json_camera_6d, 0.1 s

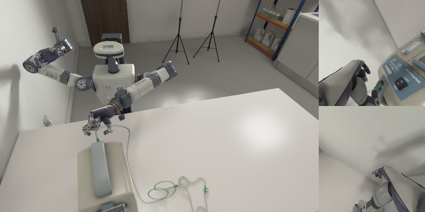R -549 -245 881, 58 46 -67, -81 38 -44, 96, tips 15 -12 123, 21 106 124, 4 106 125, -13 107 122, -28 104 102. L -251 117 705, 13 68 -72, 99 -6 12, 32, tips 16 -14 107, 16 -77 107, 7 -43 73, -10 -40 64, -22 -40 58. Camera 1628, 3 -73 -69
{"right": {"position": [-0.549, -0.245, 0.881], "rotation": [-0.050, -0.805, -0.591, -0.814, 0.376, -0.443], "gripper": 0.096, "thumb": [0.015, -0.012, 0.123], "index": [0.021, 0.106, 0.124], "middle": [0.004, 0.106, 0.125], "ring": [-0.013, 0.107, 0.122], "little": [-0.028, 0.104, 0.102]}, "left": {"position": [-0.251, 0.117, 0.705], "rotation": [-0.035, 0.726, 0.687, 0.991, -0.063, 0.117], "gripper": 0.032, "thumb": [0.016, -0.014, 0.107], "index": [0.016, -0.077, 0.107], "middle": [0.007, -0.043, 0.073], "ring": [-0.010, -0.040, 0.064], "little": [-0.022, -0.040, 0.058]}}

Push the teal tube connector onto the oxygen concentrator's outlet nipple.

{"right": {"position": [-0.549, -0.245, 0.881], "rotation": [-0.050, -0.805, -0.592, -0.814, 0.376, -0.443], "gripper": 0.096, "thumb": [0.015, -0.012, 0.123], "index": [0.021, 0.106, 0.124], "middle": [0.004, 0.106, 0.125], "ring": [-0.013, 0.107, 0.122], "little": [-0.028, 0.104, 0.102]}, "left": {"position": [-0.265, 0.086, 0.729], "rotation": [-0.035, 0.725, 0.688, 0.991, -0.063, 0.117], "gripper": 0.029, "thumb": [0.016, -0.016, 0.106], "index": [0.016, -0.078, 0.107], "middle": [0.007, -0.044, 0.074], "ring": [-0.010, -0.040, 0.066], "little": [-0.021, -0.039, 0.058]}}
